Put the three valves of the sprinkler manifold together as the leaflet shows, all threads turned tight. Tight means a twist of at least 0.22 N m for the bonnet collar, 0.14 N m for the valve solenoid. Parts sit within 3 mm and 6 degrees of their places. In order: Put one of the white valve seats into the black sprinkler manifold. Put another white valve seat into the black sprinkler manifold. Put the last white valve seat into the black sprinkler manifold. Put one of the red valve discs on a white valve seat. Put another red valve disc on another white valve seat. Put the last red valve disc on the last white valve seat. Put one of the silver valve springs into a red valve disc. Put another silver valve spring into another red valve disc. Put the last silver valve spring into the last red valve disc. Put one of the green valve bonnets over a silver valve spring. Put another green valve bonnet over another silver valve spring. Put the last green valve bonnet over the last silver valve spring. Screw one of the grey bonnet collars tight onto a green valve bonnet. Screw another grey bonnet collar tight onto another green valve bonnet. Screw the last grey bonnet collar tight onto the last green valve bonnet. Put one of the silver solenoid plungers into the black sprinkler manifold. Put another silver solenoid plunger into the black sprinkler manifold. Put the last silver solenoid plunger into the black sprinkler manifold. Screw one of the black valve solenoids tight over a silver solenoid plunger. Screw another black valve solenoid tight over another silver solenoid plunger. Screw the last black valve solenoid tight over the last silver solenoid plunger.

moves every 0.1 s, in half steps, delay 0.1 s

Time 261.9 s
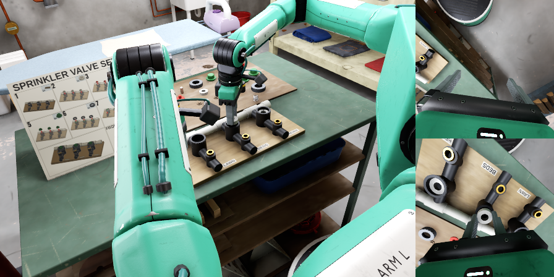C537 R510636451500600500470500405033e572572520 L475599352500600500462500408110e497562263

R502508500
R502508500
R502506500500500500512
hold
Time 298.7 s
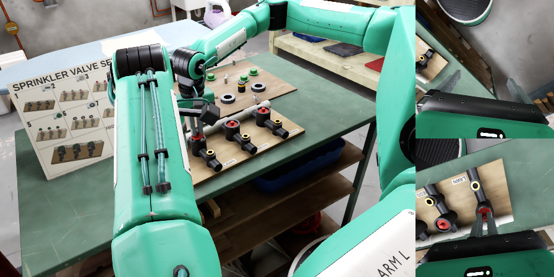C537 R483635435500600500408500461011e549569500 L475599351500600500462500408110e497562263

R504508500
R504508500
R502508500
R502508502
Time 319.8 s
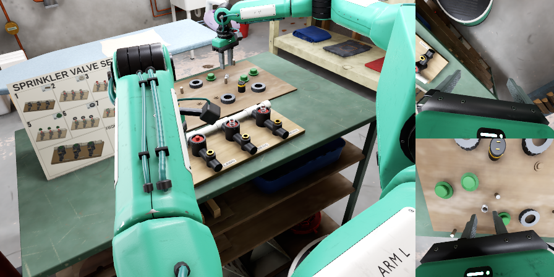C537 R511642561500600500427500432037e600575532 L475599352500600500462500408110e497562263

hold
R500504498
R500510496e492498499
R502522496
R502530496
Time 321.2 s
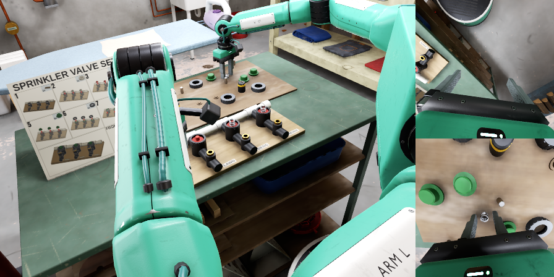C537 R511653561500600500427500432037e598579532 L475599352500600500462500408110e497562263

hold
hold
hold
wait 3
R502484498
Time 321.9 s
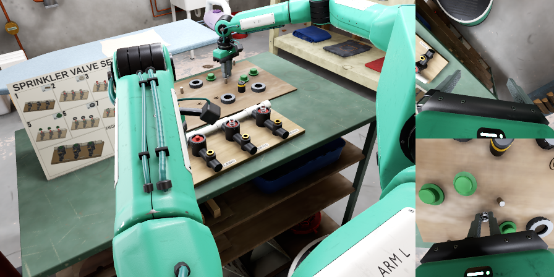C537 R512653561500600500427500432018e598579532 L475599352500600500462500408110e497562263

R500466496
R499444490
R498430478
R492428455
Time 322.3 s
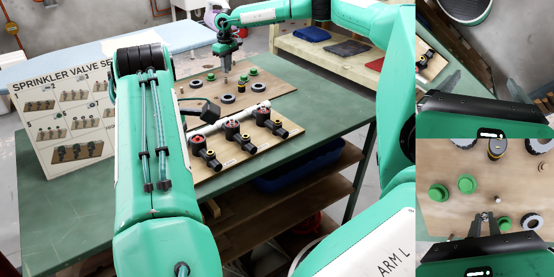C537 R511643559500600500427500432018e600575532 L475599352500600500462500408110e497562263

R489438431
R483458406
R478478389e484484494
R475488383
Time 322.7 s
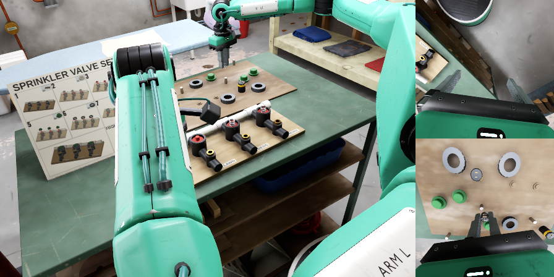C537 R508634543500600501427500432018e601572532 L475599352500600500462500408110e497562263

R473490381
R473490379
R475492379
R475494379
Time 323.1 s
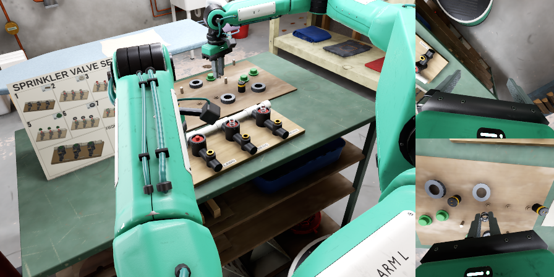C537 R501632514500600501427500432018e593569530 L475599352500600500462500408110e497563263

R475494379
R475492379e440490474
R477492381e437488470
R477492381e435492466
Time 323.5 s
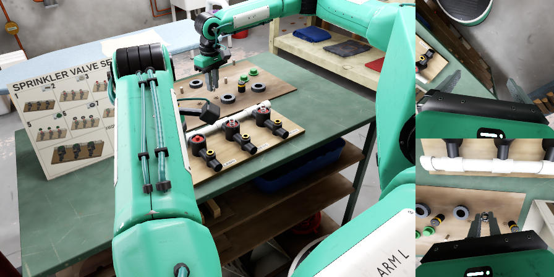C537 R496630491500600501427501432018e583568526 L475598352500600500462500408110e497562263

R475494381e430498459
R475492379e430496455
R477492379e429496449
R477494381e427498443
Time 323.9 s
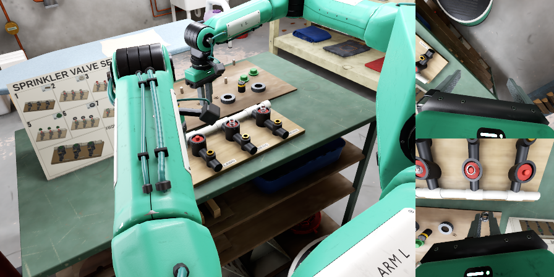C537 R489629461500600501427501432018e565566515 L475599352500600500462500408110e497562263

R477498385e429502439
R479504400e441504444
R484510416e451504449
R489512445
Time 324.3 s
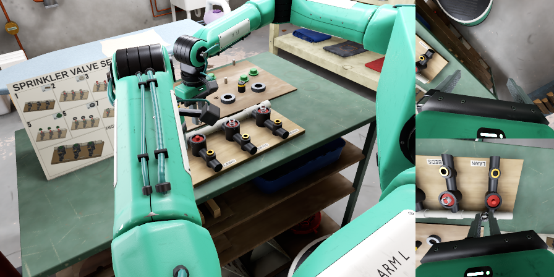C537 R484630439500600501427501432018e551566502 L475599351500600500462500408110e497562263

R495512469
R501508488498500500500
hold
hold
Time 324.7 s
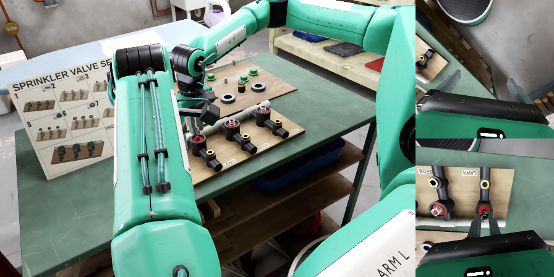C537 R483632434500600500427500432018e549567500 L475599352500600500462500408110e497562263

hold
hold
R504498504
hold
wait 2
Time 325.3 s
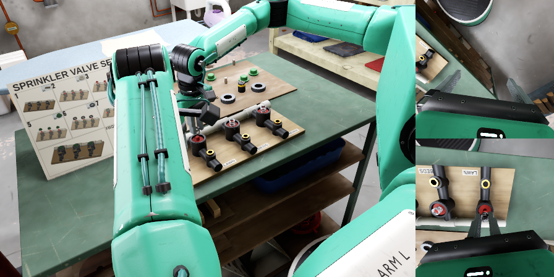C537 R483632435500600500427500432018e549567500 L475599351500600500462500408110e497562263

R502500500
R504506498
R504508498
R504508498
R502510500
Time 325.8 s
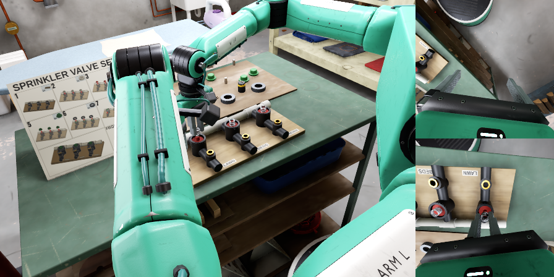C537 R483633435500600500427500432018e549568500 L475599351500600500462500408110e497562263

R502510500
R502510500
R504510500
R504508502500500502510
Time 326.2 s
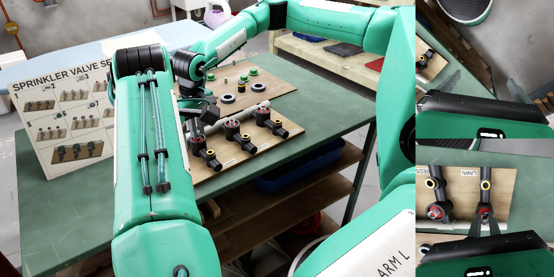C537 R484636434500600500427500432018e549569500 L475599351500600500462500408110e497562263

R502502502
R502498500500500500500
R502498500
hold
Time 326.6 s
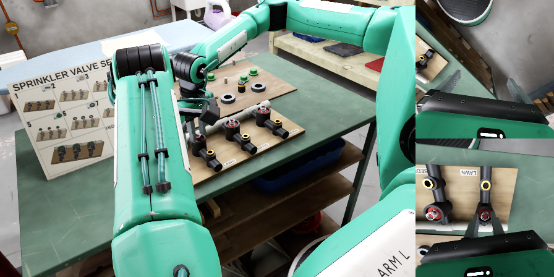C537 R484637434500600500427500432028e549570500 L475599352500600500462500408110e497562263

hold
R504488504
R507476513
R515468532
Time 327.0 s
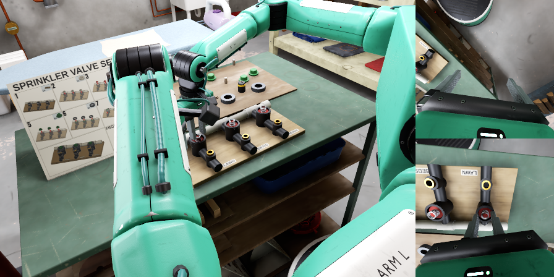C537 R484636435500600500427500432028e549569500 L475599351500600500462500408110e497562263

R523468554
R533474579
R541486598500500500504
R544496609
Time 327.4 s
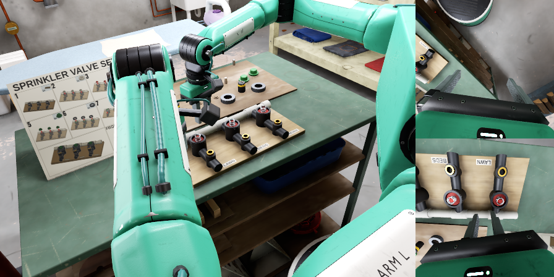C537 R490630452500600500427500432032e561567512 L475599352500600500462500408110e497562263

R544502611500500500503e577504558
R544506613e577504552
R545508613500500500504e582504548
R546512611
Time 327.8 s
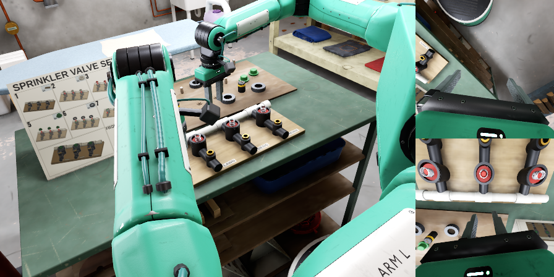C537 R499631473499600500427499432039e575567522 L475599352500600500462500408110e497562263

R544512611500500498504
R544514611
R544514611502500500504
R544514611
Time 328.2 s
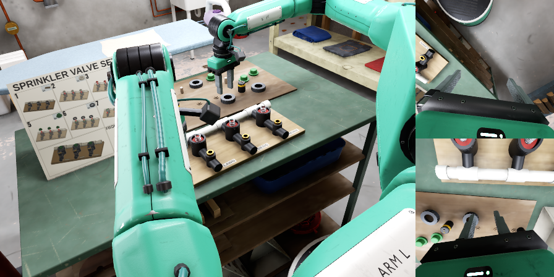C537 R508634497500600499427500432047e593570530 L475599352500600500462500408110e497562263

R544514611e565502516
R544514611
R544512609
R546514609
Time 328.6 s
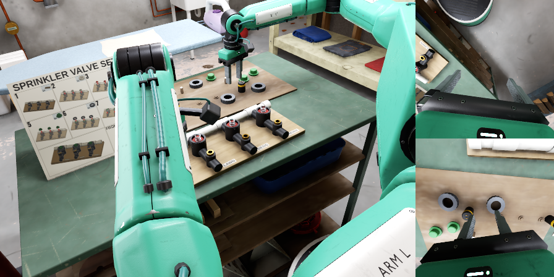C537 R518638522500600500427500432047e608571534 L475599352500600500462500408110e497562263

R544514609
R539512598
R532510581
R523506556
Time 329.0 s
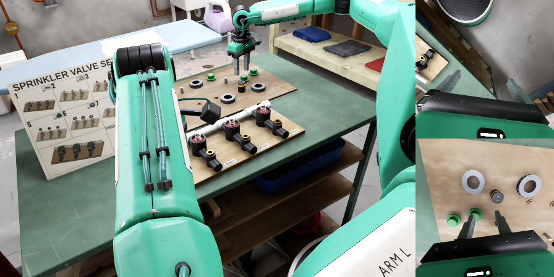C537 R527641544500600499427499432047e618574535 L475599352500600500462500408110e497562263

R517502536
R509500515
hold
R500498498
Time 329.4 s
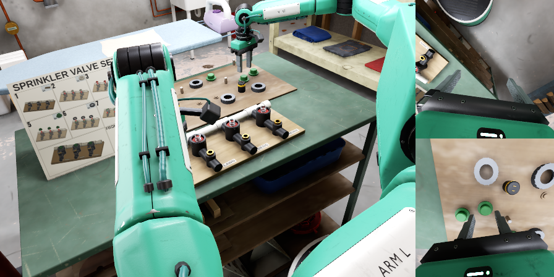C537 R530642551500600500427500432047e621574535 L475599352500600500462500408110e497562263

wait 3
R500498496
hold
R500496496
hold
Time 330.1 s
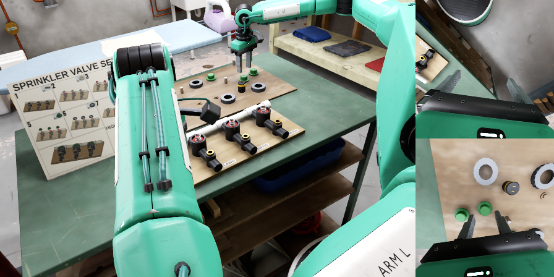C537 R529642551500600500427500432047e621574535 L475599352500600500462500408110e497562263

hold
hold
R500504498
R500510498
R500520500e490500501
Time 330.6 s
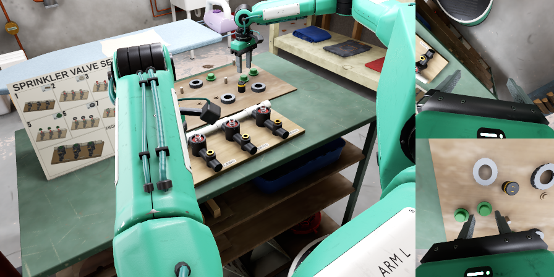C537 R529643551500600500427500432047e620575535 L475599352500600500462500408110e497562263

R500526500
R502530498
R502530498
R500522498
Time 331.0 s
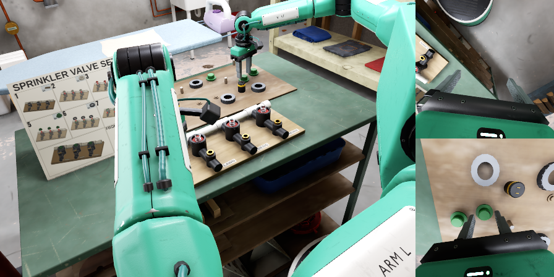C537 R529649551500600500427500432047e620575535 L475599352500600500462500408110e497562263

R500512498
R502504500
hold
R502498498
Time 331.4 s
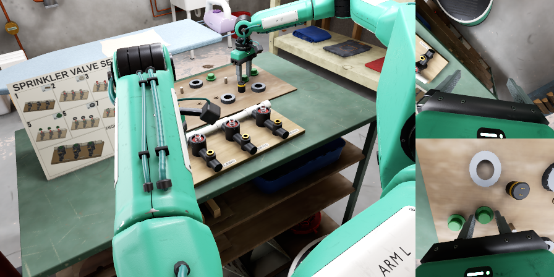C537 R529652551500600500427500432047e619576535 L475599352500600500462500408110e497562263

R500498498500500500474
hold
hold
hold
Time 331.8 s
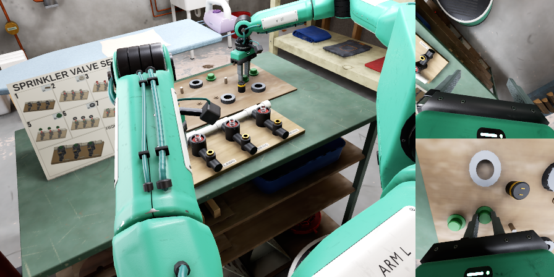C537 R529652551500600500427500432029e619577535 L475599352500600500462500408110e497562263

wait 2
R502484498
R502468496
R503446492
R504428482
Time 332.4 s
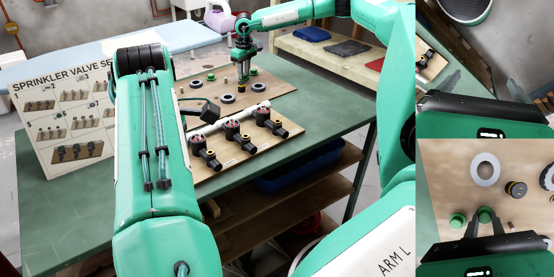C537 R529648551500600500427500432029e620575535 L475599352500600500462500408110e497562263

R506426458
R506436434
R509456410e508482499
R512472393
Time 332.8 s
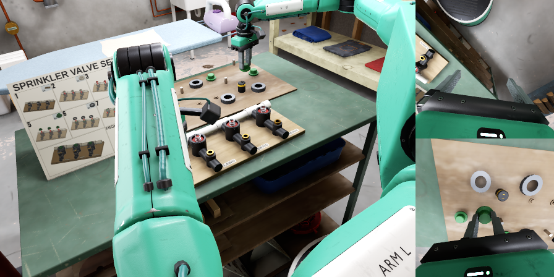C537 R530633540499600500427500432029e624571535 L475599352500600500462500408110e497562263

R513482385
R511486383
R511488381
R513490381
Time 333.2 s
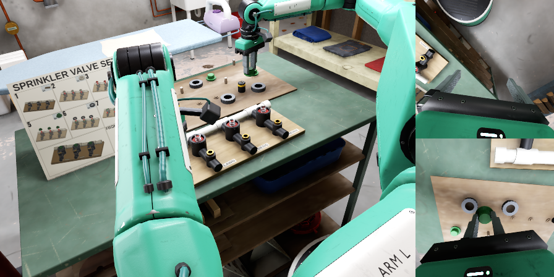C537 R532630516500600501427500432029e623570535 L475599352500600500462500408110e497562263

R513490381
R513490381e454490496
R511492381e446486495
R511494385e440486492
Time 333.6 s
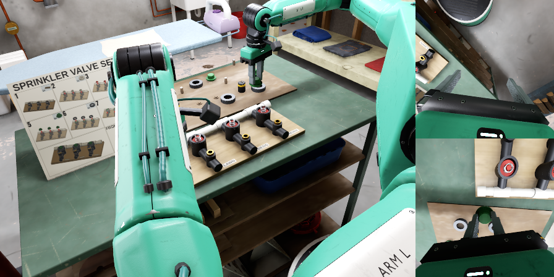C537 R535628493500600501427500432029e618569535 L475599352500600500462500408110e497562263

R512502399
R510508417
R507512442
R505512466
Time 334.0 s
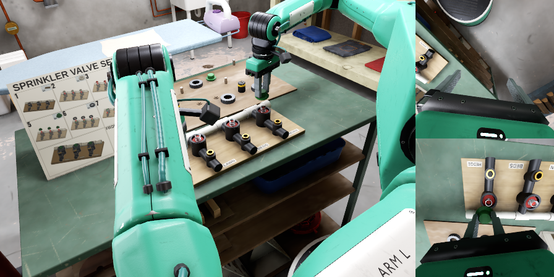C537 R537628470500600501427500432029e604568533 L475599352500600500462500408110e497562263

R503506486
hold
hold
hold
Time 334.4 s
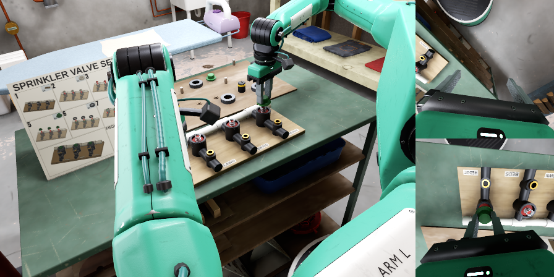C537 R537630467500600500427500432029e602568533 L475599352500600500462500408110e497562263

hold
R502500500
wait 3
R502502500
R502506500
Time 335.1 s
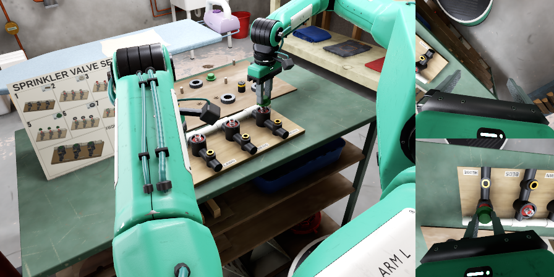C537 R537630467500600500427500432029e602568533 L475599352500600500462500408110e497562263

R502508500
R500508500
R500508500
R502508498
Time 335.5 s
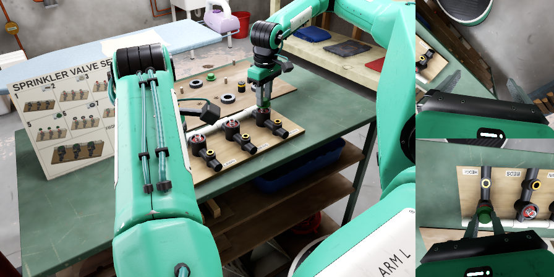C537 R537632467500600500427500432029e602569533 L475599352500600500462500408110e497562263

R502510498
R502510500
R502510500
R502508500
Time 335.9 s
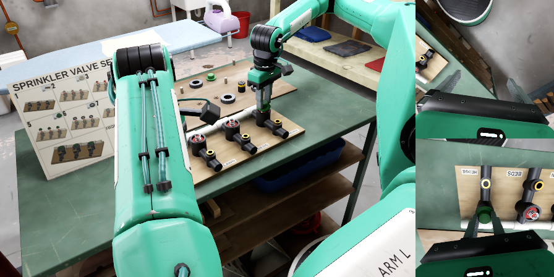C537 R537635467500600500427500432029e602570533 L475599352500600500462500408110e497562263

R502508498
R502510498
R502498500
hold
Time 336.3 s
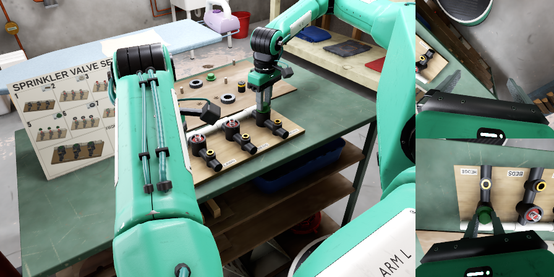C537 R537636467500600500427500432029e602571533 L475599352500600500462500408110e497562263

hold
hold
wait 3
R502496498
R502494498
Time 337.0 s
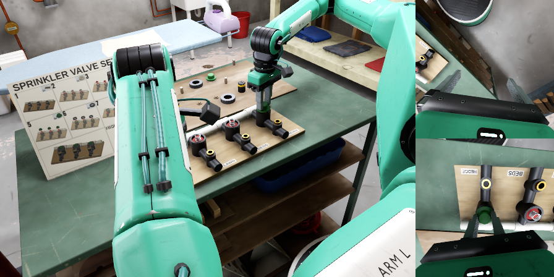C537 R537636467500600500427500432029e602571533 L475599352500600500462500408110e497562263

R502496498
R502502498
R502508498
R502508500
